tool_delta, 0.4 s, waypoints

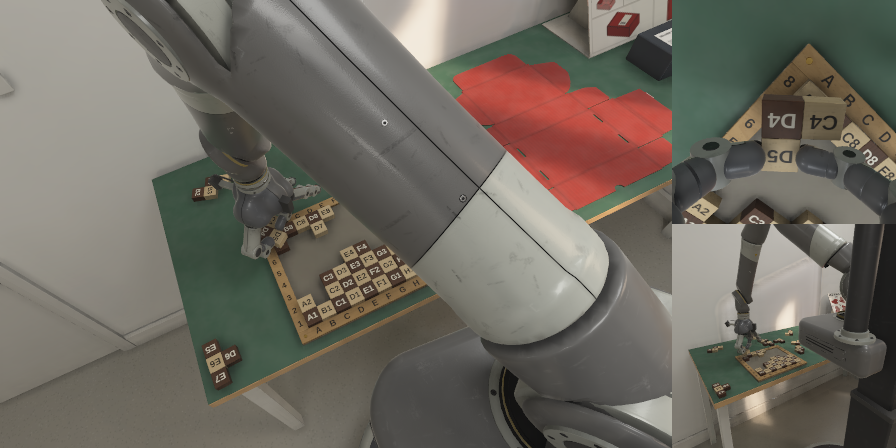R -206 705 450, -2 100 1, 43 0 90, 21, tips 0 -26 158, 30 125 157, 0 19 160, -30 126 156. Base. Camera 775, -10 83 55, 99 12 0

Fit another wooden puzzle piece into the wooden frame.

R424523506502499470485t500507497i500502498m500489494r500500500
